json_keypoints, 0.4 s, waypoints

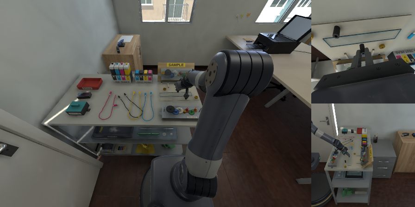R 599 -19 70, 52 14 -85, -27 96 -1, 13. Base. Head 0 50. Camera 18 153 594, 64 0 -77, 0 -100 0
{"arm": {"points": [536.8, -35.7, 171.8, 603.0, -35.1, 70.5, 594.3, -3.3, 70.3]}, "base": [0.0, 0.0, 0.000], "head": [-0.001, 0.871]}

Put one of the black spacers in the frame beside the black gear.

{"arm": {"points": [467.0, -8.3, 199.4, 519.8, 28.8, 97.8, 505.8, 43.2, 97.7]}, "base": [-0.1, 0.0, 0.000]}
